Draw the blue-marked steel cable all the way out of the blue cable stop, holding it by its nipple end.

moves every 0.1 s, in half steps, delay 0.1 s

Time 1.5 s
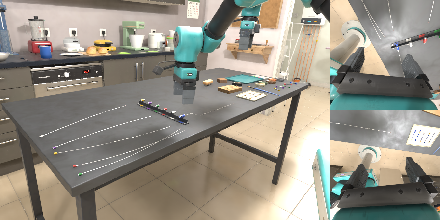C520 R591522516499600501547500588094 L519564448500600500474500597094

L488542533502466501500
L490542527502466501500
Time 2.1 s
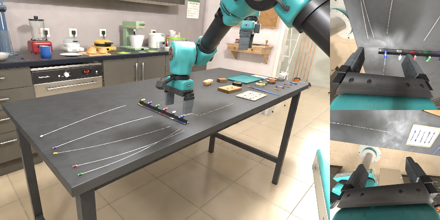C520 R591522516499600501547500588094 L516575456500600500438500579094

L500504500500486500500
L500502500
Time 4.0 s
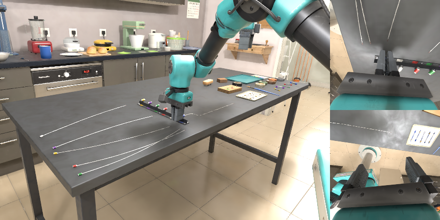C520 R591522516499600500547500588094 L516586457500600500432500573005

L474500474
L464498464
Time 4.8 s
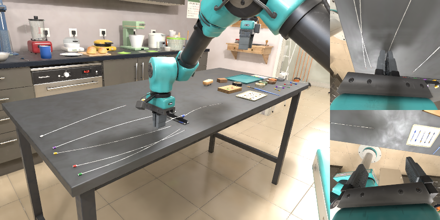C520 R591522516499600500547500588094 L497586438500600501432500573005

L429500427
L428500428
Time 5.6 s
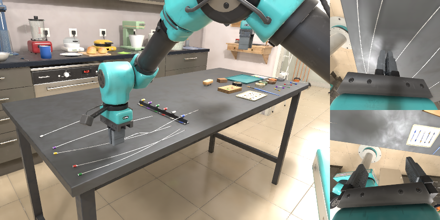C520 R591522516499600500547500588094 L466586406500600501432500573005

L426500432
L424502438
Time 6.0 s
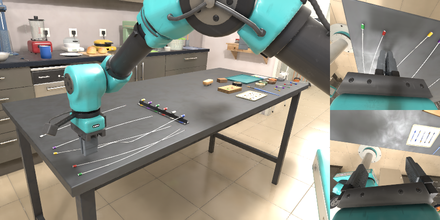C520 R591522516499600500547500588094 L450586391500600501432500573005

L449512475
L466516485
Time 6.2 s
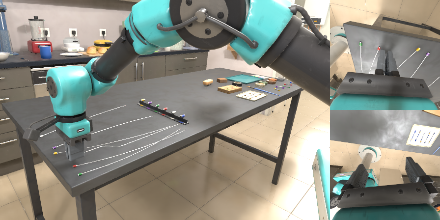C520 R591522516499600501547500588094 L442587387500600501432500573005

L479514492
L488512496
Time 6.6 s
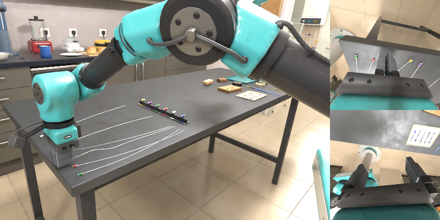C520 R591522516499600500547500588094 L437590384500600501432500573005

hold
L500496500500500500515
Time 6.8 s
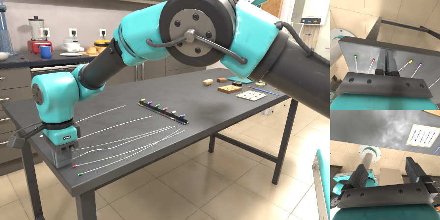C520 R591522516499600500547500588094 L437590384500600501432499573005

L500492500
L500480500
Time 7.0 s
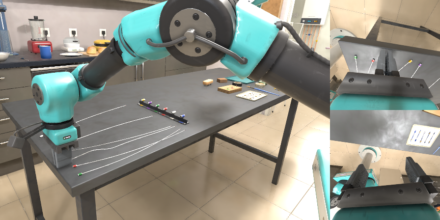C520 R591522516499600500547500588094 L437590384500600501432499573005

L503466500
L507446497
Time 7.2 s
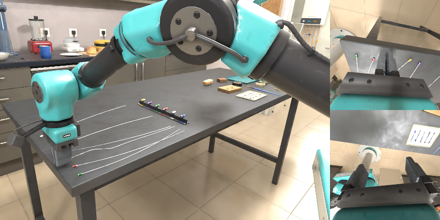C520 R591522516499600500547500588094 L437588384500600501432500573005

L514432495
L526424492
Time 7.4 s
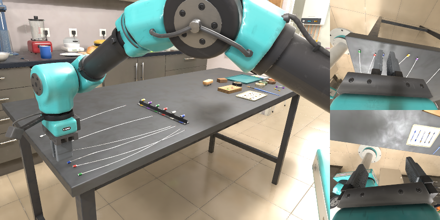C520 R591522516499600500547500588094 L437583384500600501432499573019

L534428487
L531442488
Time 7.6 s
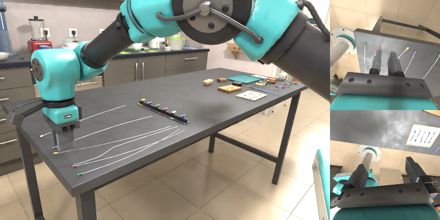C520 R591522516499600500547500588094 L440575383500600501432499573020

L521462491
L511482495
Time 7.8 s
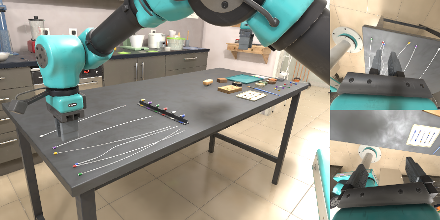C520 R591522516499600500547500588094 L443568382500600501432499573020

L504494498
hold
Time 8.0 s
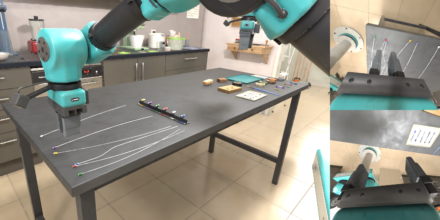C520 R591522516499600500547500588094 L445565381500600501432499573020

hold
hold
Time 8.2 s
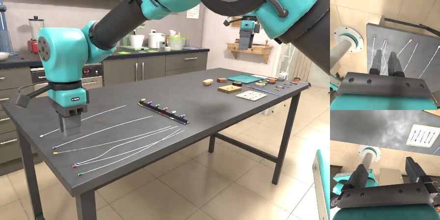C520 R591522516499600500547500588094 L445565381500600501432499573020

hold
hold
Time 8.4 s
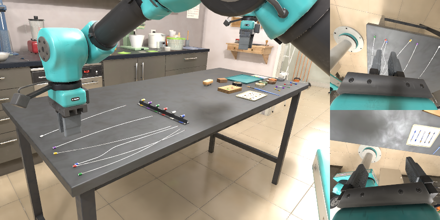C520 R591522516499600500547500588094 L445565381500600501432499573020

hold
hold
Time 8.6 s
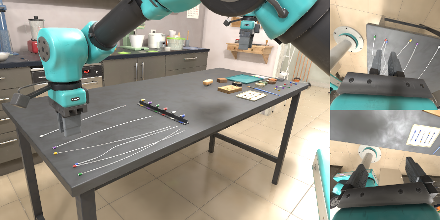C520 R591522516499600500547500588094 L445565381500600501432499573020

hold
hold
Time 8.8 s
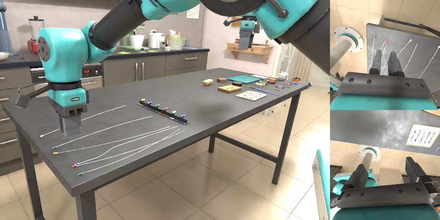C520 R591522516499600500547500588094 L445565381500600501432499573020

done
